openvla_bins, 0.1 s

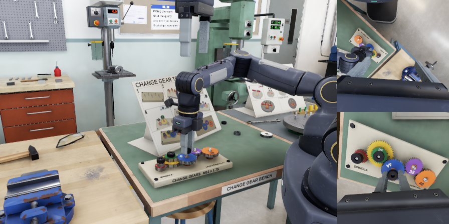R 64 123 871, -1 96 29, 62 -22 75, 25. L 60 -142 584, -1 96 29, -42 26 -87, 110. Base. Camera 449, 1 -96 -29

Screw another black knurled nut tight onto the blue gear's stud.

128 130 128 128 128 128 0 128 128 128 128 128 128 255 128 128 128
